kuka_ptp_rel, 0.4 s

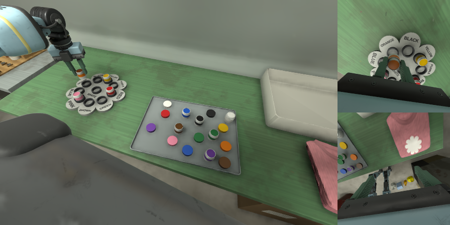R joints 146 65 -98 121 -69 100 -123, 394 -303 1083, 0 0 -100, 0 -100 0, 110. L joints 121 72 -97 65 -88 88 -148, 492 629 938, 0 0 -100, 63 -78 0, 33. Torso joints 413. Base. Head 25 52. Camera 179 32 1313, 56 26 -78, 42 -91 0

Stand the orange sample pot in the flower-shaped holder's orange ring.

L: PTP_REL {A1 -0.16, A2 -0.10, A3 0.07, A4 -0.85, A5 0.03, A6 -0.06, A7 -0.75}
L: GRIP(27.7)
